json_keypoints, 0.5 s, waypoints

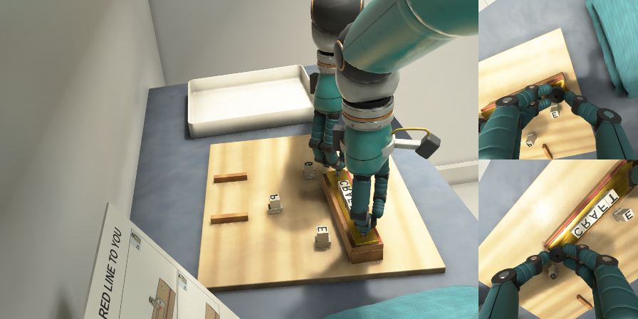R 450 -77 83, 2 3 -100, 57 82 3, 18, tips 0 -20 146, 12 15 147, -12 14 147. L 421 79 82, 0 -3 -100, 29 96 -3, 17, tips 0 17 146, 12 -17 146, -12 -18 147. Base. Camera 485 659 526, 15 -85 -51, -99 -10 -11
{"right": {"points": [448.3, -81.0, 202.9, 439.5, -92.8, 82.3, 461.1, -61.8, 83.6], "thumb": [0.0, -20.4, 145.5], "index": [11.5, 14.7, 146.7], "middle": [-11.5, 14.5, 146.8]}, "left": {"points": [421.9, 83.3, 202.4, 426.8, 97.0, 81.8, 415.8, 61.5, 83.1], "thumb": [0.0, 16.9, 145.7], "index": [11.5, -17.0, 146.3], "middle": [-11.5, -17.6, 146.6]}, "base": [0.0, 0.0, 0.000]}

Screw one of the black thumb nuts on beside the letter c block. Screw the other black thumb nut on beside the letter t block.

{"right": {"points": [450.6, -79.0, 192.2, 447.6, -85.4, 71.9, 457.4, -65.0, 72.7], "thumb": [0.0, -15.8, 144.2], "index": [11.5, 12.2, 145.5], "middle": [-11.5, 10.4, 145.6]}, "left": {"points": [424.8, 85.2, 195.9, 426.5, 92.2, 75.6, 422.7, 69.9, 76.4], "thumb": [0.0, 11.1, 143.5], "index": [11.5, -12.8, 144.9], "middle": [-11.5, -13.0, 145.2]}, "base": [-0.1, 0.2, 0.000]}
